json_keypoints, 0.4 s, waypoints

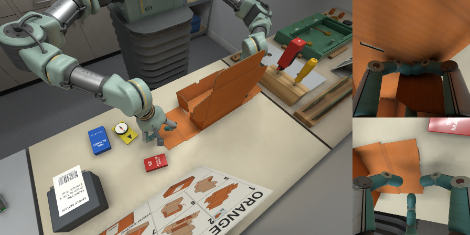R 525 -248 40, -3 26 -97, -63 -75 -18, 35, tips 0 -26 132, 22 12 132, -22 13 132. L 550 93 0, 11 -22 -97, 54 83 -13, 1, tips 0 8 128, 6 -2 128, -10 -7 130. Base. Camera 807 -365 578, -46 30 -84, 54 84 1
{"right": {"points": [528.9, -279.2, 155.9, 542.5, -227.4, 45.0, 507.7, -268.8, 35.1], "thumb": [0.0, -25.6, 132.4], "index": [22.3, 12.4, 132.4], "middle": [-21.8, 13.0, 132.1]}, "left": {"points": [536.0, 119.7, 116.4, 555.5, 101.9, -1.2, 543.9, 84.1, 1.5], "thumb": [0.0, 7.8, 127.7], "index": [5.6, -2.3, 127.7], "middle": [-10.1, -7.0, 130.3]}, "base": [0.0, 0.0, 0.000]}

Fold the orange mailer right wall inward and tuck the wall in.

{"right": {"points": [531.1, -282.0, 143.2, 544.8, -230.3, 32.3, 510.1, -271.7, 22.3], "thumb": [0.0, -25.3, 132.3], "index": [22.2, 12.3, 132.1], "middle": [-21.9, 13.1, 132.0]}, "left": {"points": [536.1, 118.7, 98.3, 555.2, 101.8, -19.5, 543.1, 83.5, -16.7], "thumb": [0.0, -3.4, 120.7], "index": [-10.5, 6.2, 114.4], "middle": [9.5, 5.6, 114.1]}, "base": [-0.3, -0.9, 0.000]}
